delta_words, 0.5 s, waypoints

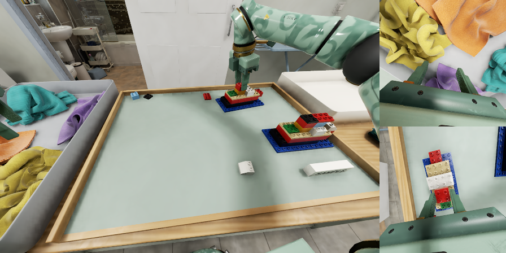R 207 250 474, 24 97 6, 27 -1 -96, 34. L -469 238 233, 0 100 0, -62 0 78, 69. Base. Head -14 46. Camera 352, 0 72 69, 100 0 0

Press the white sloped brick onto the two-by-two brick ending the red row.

R right 1 up 14 tipaway 0 open 8 L up 1 tipaway 0 B500500500
